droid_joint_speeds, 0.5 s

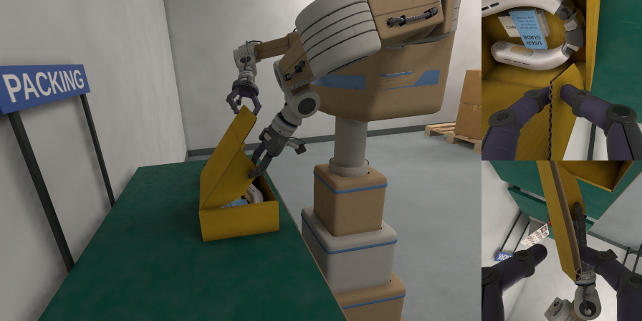R joints 82 48 -91 130 -29 -11 -30, 347 -34 319, 22 82 -54, -93 1 -37, 28, tips 0 -23 146, 0 22 146. L joints 85 35 -109 132 -56 -48 82, 362 139 187, 49 -29 -82, 12 96 -27, 0, tips 0 6 145, 0 -8 146. Torso joints 615. Base. Camera 466 800 475, -11 -93 -35, -99 14 -8

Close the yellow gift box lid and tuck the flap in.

[0.00, 0.00, 0.00, 0.00, 0.00, 0.00, 0.00, 0.91, 0.000, 0.016, 0.000, 0.000, -0.020, 0.000, 0.00, 0.00, 0.00, 0.00, 0.00, 0.00, 0.00, 0.90, 0.000, 0.048, 0.013, 0.000, -0.067, 0.025, 0.000, 0.000, 0.000, 0.000]
